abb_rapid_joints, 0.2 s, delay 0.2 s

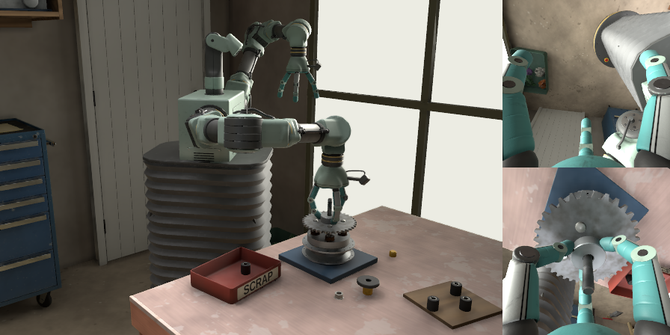R joints 111 63 -112 112 -114 101 -35, 436 -352 138, -1 0 -100, -64 -77 0, 39, tips 0 -26 144, 26 13 146, -25 12 145. L joints -8 135 45 121 -71 107 -72, 291 247 398, 0 0 -100, 0 -100 0, 142, tips 0 82 147, 71 -41 147, -71 -41 147. Torso joints 315. Base. Camera 442 -1701 636, -16 95 -26, 99 17 0
T_ROB_R: MoveAbsJ [110.6,63.5,-111.9,112.2,-113.7,100.6,-34.5], vmax, fine, tool0;
T_ROB_R: g_MoveTo 39.3;
T_ROB_R: Set_thumb [0.0,-25.6,144.4];
T_ROB_R: Set_index [26.3,13.4,145.9];
T_ROB_R: Set_middle [-25.0,12.0,145.5];
T_ROB_L: MoveAbsJ [-8.0,135.5,44.5,120.7,-70.5,107.1,-72.1], vmax, fine, tool0;
T_ROB_L: g_MoveTo 142.1;
T_ROB_L: Set_thumb [0.0,82.0,146.6];
T_ROB_L: Set_index [71.1,-41.0,146.5];
T_ROB_L: Set_middle [-71.1,-41.0,146.5];
Set_torso [315.3];
Set_base [0.0,0.0,0.0];

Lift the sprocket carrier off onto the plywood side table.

T_ROB_R: MoveAbsJ [112.7,63.3,-111.4,111.9,-113.1,103.1,-35.6], vmax, fine, tool0;
T_ROB_R: g_MoveTo 24.0;
T_ROB_R: Set_thumb [0.0,8.1,123.0];
T_ROB_R: Set_index [-19.8,-11.3,106.0];
T_ROB_R: Set_middle [20.0,-10.9,106.6];
T_ROB_L: MoveAbsJ [-8.1,135.5,44.5,120.7,-70.6,107.0,-72.0], vmax, fine, tool0;
Set_base [-0.2,-0.1,0.0];
